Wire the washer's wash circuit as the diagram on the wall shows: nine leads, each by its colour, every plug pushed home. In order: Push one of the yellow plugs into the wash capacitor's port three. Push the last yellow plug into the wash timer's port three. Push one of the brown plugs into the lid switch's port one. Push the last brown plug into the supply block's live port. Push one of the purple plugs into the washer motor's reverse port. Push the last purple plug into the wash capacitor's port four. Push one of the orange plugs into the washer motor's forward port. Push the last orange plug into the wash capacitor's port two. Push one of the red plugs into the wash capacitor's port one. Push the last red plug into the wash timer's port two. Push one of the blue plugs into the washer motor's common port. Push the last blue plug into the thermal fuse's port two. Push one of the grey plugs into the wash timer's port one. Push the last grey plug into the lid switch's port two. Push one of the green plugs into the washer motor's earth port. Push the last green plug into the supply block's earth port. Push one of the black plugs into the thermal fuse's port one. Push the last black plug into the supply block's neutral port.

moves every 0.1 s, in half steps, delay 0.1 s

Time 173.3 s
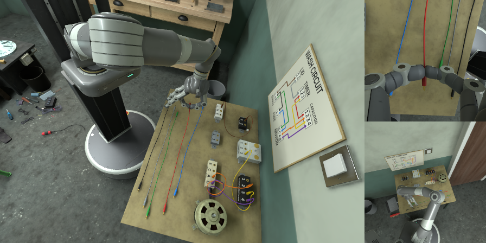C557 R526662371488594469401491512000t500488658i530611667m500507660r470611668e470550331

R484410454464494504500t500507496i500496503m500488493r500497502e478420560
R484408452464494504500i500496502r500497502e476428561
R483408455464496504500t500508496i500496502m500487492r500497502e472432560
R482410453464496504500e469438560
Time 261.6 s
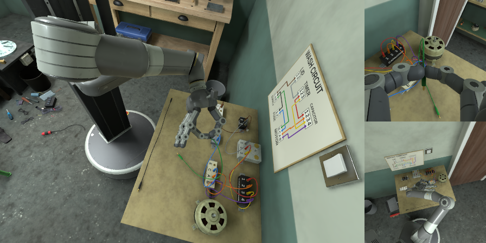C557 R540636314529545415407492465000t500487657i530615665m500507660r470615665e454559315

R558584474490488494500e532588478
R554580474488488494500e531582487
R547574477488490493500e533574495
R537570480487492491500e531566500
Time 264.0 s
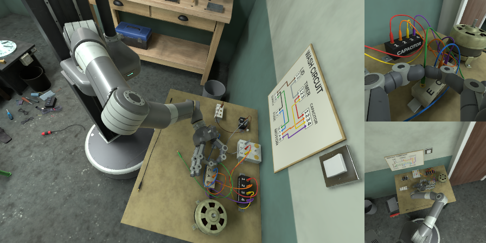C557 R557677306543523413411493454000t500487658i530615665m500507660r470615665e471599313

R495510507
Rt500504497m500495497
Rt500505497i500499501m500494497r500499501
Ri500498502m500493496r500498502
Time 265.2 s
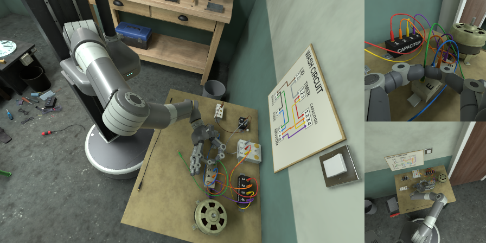C557 R556678307544522413411494454000t500487659i530609668m500507660r470609668e472601313

R493530508
Rt500510494i500498502m500485491r500497501
Rt500511493i500498502m500484490r500498501
R493528508
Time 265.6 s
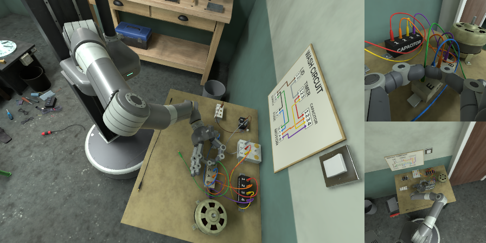C557 R557678307544521413411494454000t500487659i530609669m500508660r470608669e472602313

R493514508i500498501m500482489r500498502
R493500508t500512492i500499500r500497502
R495496507t500508494i500503497m500488491r500502499
Rt500500497i500512491m500500496r500512492
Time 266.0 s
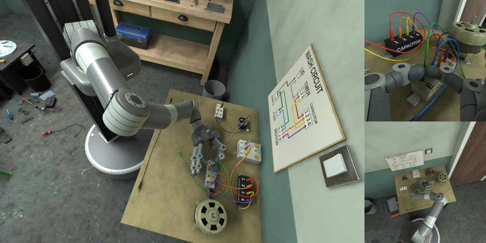C557 R556678307543523413411493454000t500487660i530606671m500507661r470605671e472600313

R495496504t500494499i500516489m500510499r500516489
Rt500493499i500515489m500512500r500515488
Rt500493499r500510492
Rt500496499
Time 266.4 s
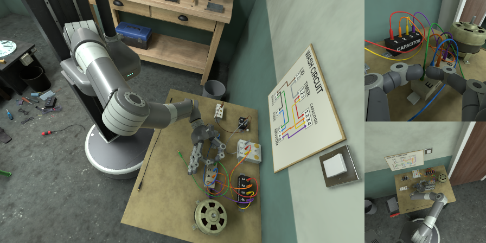C557 R556678308543524413411493454006t500483658i530622660m500513659r470619662e472600313

Ri500502498
R499498503t500501500m500499500
R490484516504500503500e491498495
R482466531509500505500
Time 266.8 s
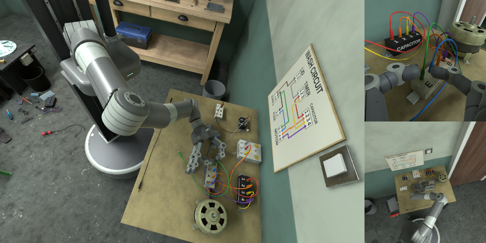C557 R555677309543524413411493454015t500480658i530623659m500518660r470624657e471599312

R477446536514502506500i500503497
R477438531520502510500
R475452521527502514500e456446483
R468474511530504516500e447462479
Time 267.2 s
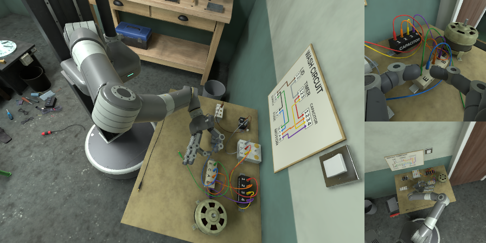C557 R551667315541535416412493454013t500480658i530623659m500517660r470624657e467591311

R466486508532504516500e446472480
R466490508533502517500e441476480
R466488508533502517500e439480480
R466488508535502517500e441486484
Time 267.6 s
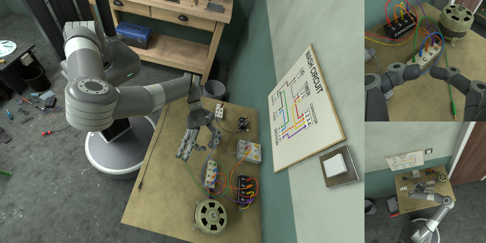C557 R543663318533559426411493454013t500481658i530622659m500517660r470624657e454584306

R463488507534502515500e439490485
R459486507532504516500e442492486
R453486509533504517500e443492488
R450486511535502517500e440492491
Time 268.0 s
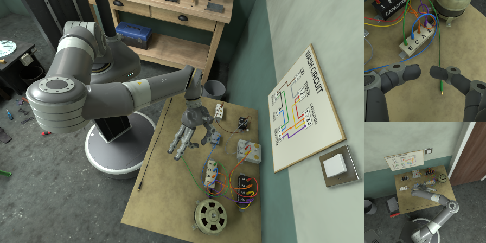C557 R535661320524579443411494454013t500481658i530622659m500517660r470624657e441581303

R443484510535502517500e437494493
R436482511533502517500e435496494
R431480513533502517500e434494497
R429482514533502517500e437494499
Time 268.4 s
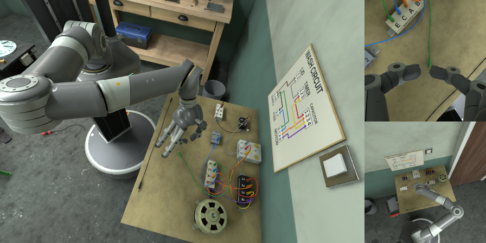C557 R522658323512593465411495454013t500481658i530622659m500517660r470624657e427580301

R452488510521502512500
hold
hold
hold
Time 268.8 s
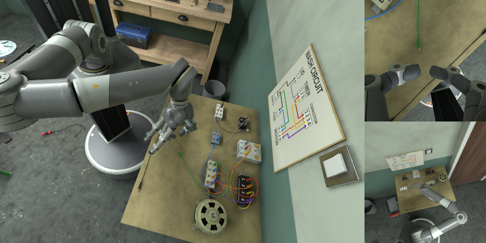C557 R511655326505598480411495454013t500481658i530622659m500517660r470624657e418579301

hold
hold
R510536488501498502500
R518574478500496504500e523558487
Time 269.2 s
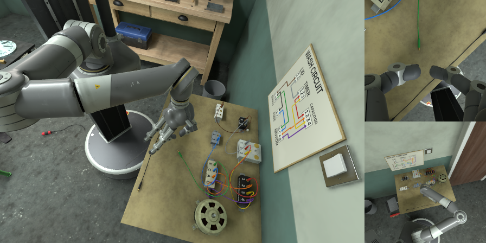C557 R512656325504598480412495454013t500481658i530622659m500517660r470624657e419580300

R521588474500496504500e527574487
R522586476499496503500e524570490
R520582477499496503500e522562494
R518580478497496504500e521560497
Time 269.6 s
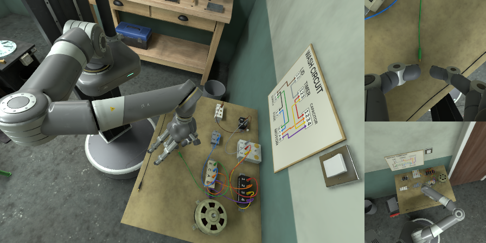C557 R517675320501598481413491451013t500481658i530622659m500517660r470624657e425595298

R515568484e514554497
R508552489
R503538496500500500500
R500530500e503526501
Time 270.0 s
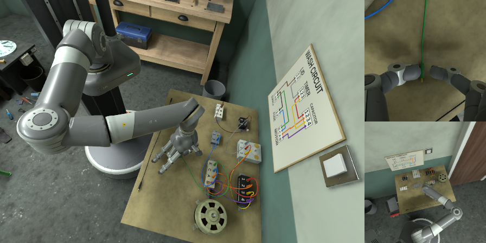C557 R519689317500598480414489450013t500481658i530622659m500517660r470624657e428604298

R500516500
hold
hold
Rt500504500i500502498m500495500
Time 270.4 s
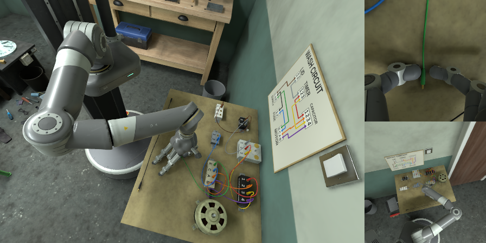C557 R519692317500598480414490450013t500481658i530622659m500517660r470624657e428607298

hold
Rt500504500m500495500
Rt500504500i500503497m500494499
Rt500504500m500495499
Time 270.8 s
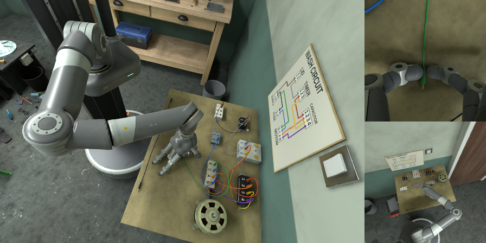C557 R519692317500598480414490450004t500484658i530621660m500512660r470624657e428607298

Rm500495500
R500498500t500504500
R500488500t500499500m500500501
R500474500t500502498i500502498m500495497r500499501
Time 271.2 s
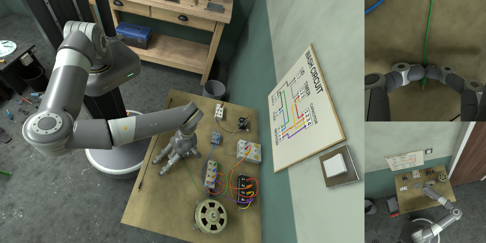C557 R519691317500598480414490450000t500487658i530621660m500508661r470624657e428607298

R500458500t500505496i500497502m500490494r500494505e497472499
R500448500t500506497i500493505r500490508
R500466500t500505498i500493505m500494496
Rt500503499i500498501m500496498r500492506
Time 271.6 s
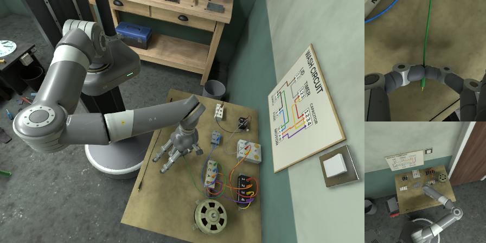C557 R519682317500598480414490450000t500488657i530612667m500507660r470618663e427600298

Ri500504497r500494504
Ri500508495
R501494502i500508494
R510464511494500496500i500507495e508474503
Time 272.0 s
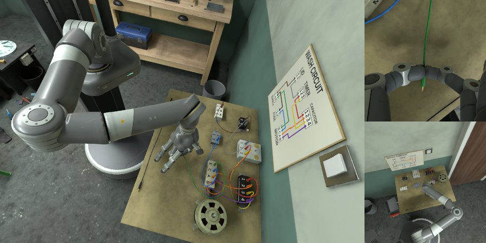C557 R519681317500598480414490450000t500488658i530613667m500507660r470610668e427598298

R523436524488502493500i500502498e523448507
R538436546481504489500r500501499e551436513
R554448561473506486500i500500499r500502498e578434520
R560458569470506484500i500499501r500503498e598432532
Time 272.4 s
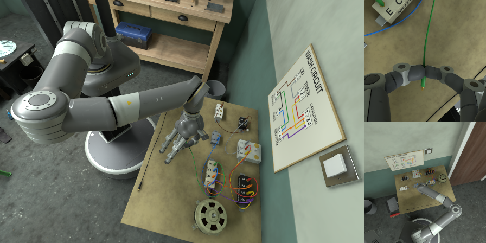C557 R526669324506595469412490453000t500488658i530615665m500507660r470610668e433589300

R561460570470506484500i500499500r500503498e607428546
R558462570468506484500i500499500r500503498e617430563
R560468569468506484500t500503498m500495497e620436577
R559476567469506486500t500504498i500500501m500494497r500500501e617458581
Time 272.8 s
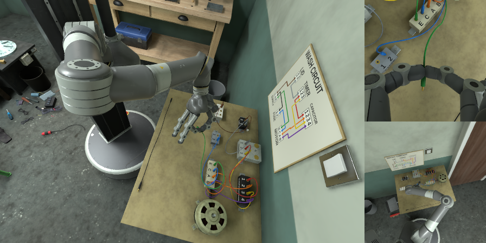C557 R541660341516581444409491460000t500488658i530613665m500507660r470614665e464570315

R556484564472506487500i500499501m500493496r500498501e612474588
R553492563472506487500t500505498i500497502r500497502e605478598
R553496563472506487500t500505497i500498501m500492495r500501499e602484609
R552502561472506489500t500506497i500497502m500491495e593492613
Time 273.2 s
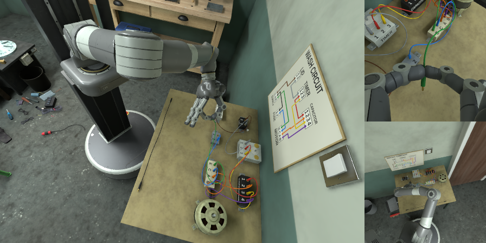C557 R552657353520567428406491466000t500488658i530612667m500507660r470609669e482566330

R551508560471506490500i500497502m500490494r500507495e586506618
R550512558471506490500t500507496i500496503m500489493e577520618
R551516560471506490500i500496502m500488493r500502498e570530622
R550520558471506490500i500496502r500501499e561542621
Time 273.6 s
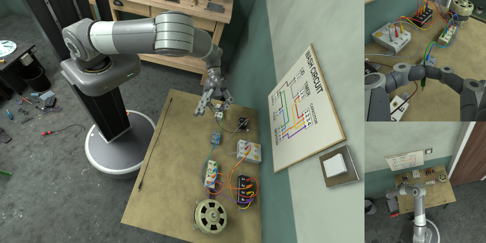C557 R565659367520545413404492474000t500488658i530608669m500507660r470613667e505569363

R544528550471504492500t500508495i500496502m500487492
R535536536475502494500i500497502m500486491r500502499
R522546518478500495500t500509495i500497502
R513550505482500495500t500509494i500496502m500485490r500502499e518560547
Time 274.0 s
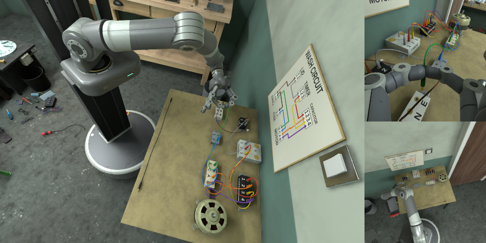C557 R573665375519527406403493479000t500488658i530605671m500507660r470611668e513578382

R504534500489498496500e509540518
R499510498497498499500t500510494i500496502m500483489r500498501
hold
Rt500511493i500496502m500482488r500499500
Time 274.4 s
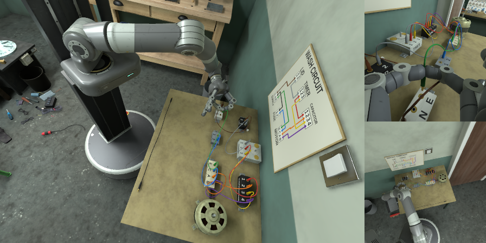C557 R574671375519521404403493479000t500488658i530600674m500507660r470607671e515587388

R500502500
R500508500t500512493i500496502m500481488r500503498
R501522502
R501530502
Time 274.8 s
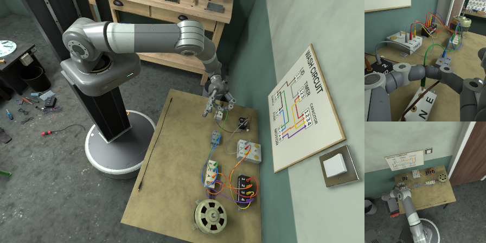C557 R574673376520521404403493479000t500489658i530596675m500507661r470604673e516589389

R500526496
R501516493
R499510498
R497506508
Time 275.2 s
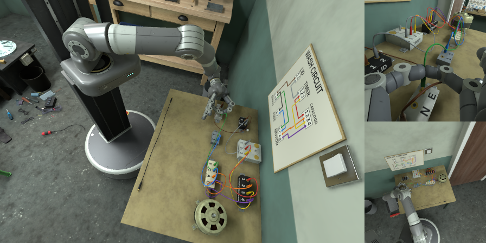C557 R574677375519521404403493479000t500489658i530596676m500507661r470605672e516592389

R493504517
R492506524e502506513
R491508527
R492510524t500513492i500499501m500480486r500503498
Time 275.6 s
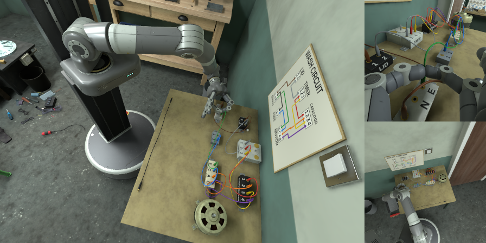C557 R573677378520520404403493479000t500489659i530595676m500507661r470605672e516592391

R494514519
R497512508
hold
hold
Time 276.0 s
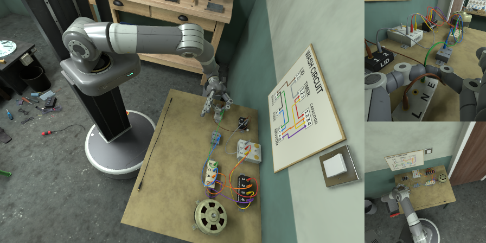C557 R573678380520520404403493479000t500489659i530595677m500507662r470605672e516593393

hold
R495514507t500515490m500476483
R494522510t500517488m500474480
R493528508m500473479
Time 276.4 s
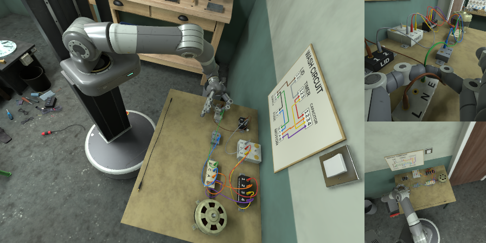C557 R573678380520520404403494478000t500489659i530595677m500507662r470606672e516593393

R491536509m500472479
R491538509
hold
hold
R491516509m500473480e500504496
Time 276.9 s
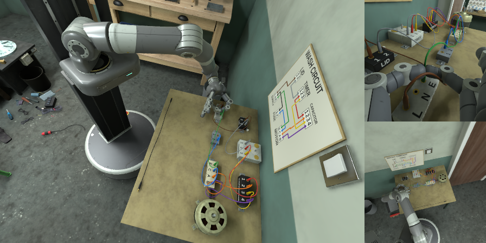C557 R573678380520519404403494478000t500489659i530595677m500508662r470606672e516594394

R491500509t500516489i500500499m500475482r500503498
R493498508t500510491i500508496m500483486r500505496
R494498510t500499496i500520488m500498494r500510493
Rt500492497i500523486m500510497r500517487
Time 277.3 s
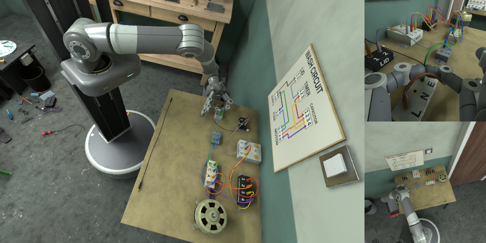C557 R573678380520520404403493478000t500489660i530595676m500507662r470606672e516592393

R495498509t500491498i500520486m500512498
R496498506t500492499i500513490m500513501r500510492
Rt500496500i500509493m500506501r500505496
Rr500504496
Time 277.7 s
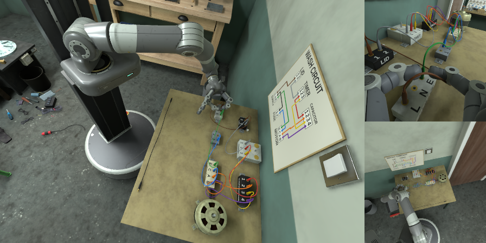C557 R572678381520521404403493478012t500481658i530619661m500517660r470621661e516592394

R500496500
R498476505503500501500
R496454511507500501500t500501500e494458487
R489436519514502502500m500499500r500505496e488436479
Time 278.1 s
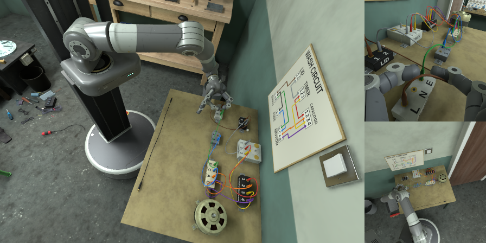C557 R572676382520522404403493478016t500479657i530625657m500519660r470621660e516589394

R479430526521506506500e482424477
R455442531527510505500e478422477
R430462534531514505500r500501499e475428472
R416474532531516505500e472434469
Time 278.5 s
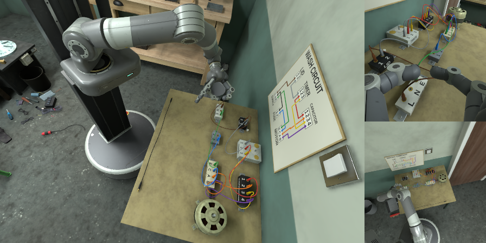C557 R566662387516537408402494481014t500480657i530625657m500518660r470625657e512573388

R413478531531516505500e470440466
R414486533531518505500e471450463
R416494532533518504500e474460459
R416506532533518504500e476470454
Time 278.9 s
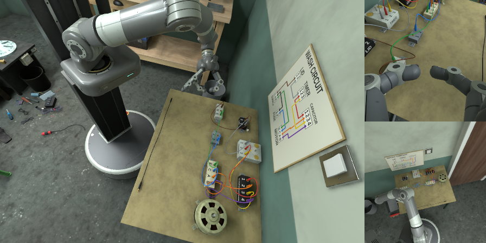C557 R545658396504561421401494491014t500480657i530625657m500518660r470625657e504558378

R416516532532518502500e478482451
R417528531531516500500e482496444
R419538530531516500500e485506443
R417546531533516500500e489518441
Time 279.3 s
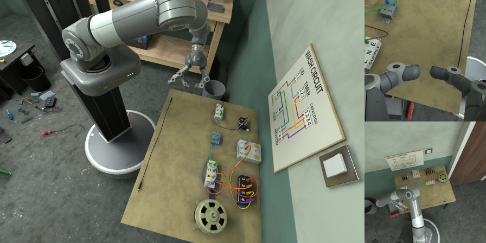C557 R526662403496578437400495501014t500480657i530625657m500518660r470625657e500556367

R417552531533516500500e490528438
R417554531533514500500e489536436
R423548529530514499500e490538438
R453528518520510499500
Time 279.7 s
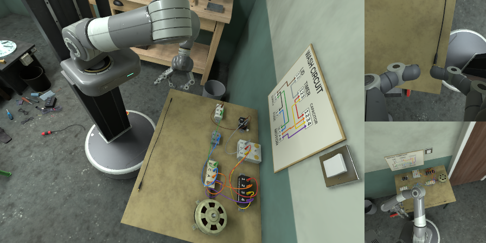C557 R510672409491589456401495510014t500480657i530625657m500518660r470625657e498560357

R486510507
hold
hold
R494526465517500503500e467504445
